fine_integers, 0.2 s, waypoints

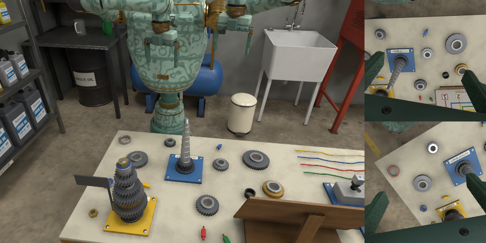R 336 42 1181, 0 0 -100, 24 97 0, 110. L 306 303 1238, 0 0 -100, 24 97 0, 110. Base. Camera 1239 247 1534, -82 -11 -57, -14 99 1
33617,4219,118065,-3791,-31182,5,11000,30563,30320,123820,3770,31185,-9,11000,0,0,0

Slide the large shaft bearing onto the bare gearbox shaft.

33662,4241,118026,-3791,-31182,5,11000,30609,30342,123777,3770,31185,-9,11000,0,0,0
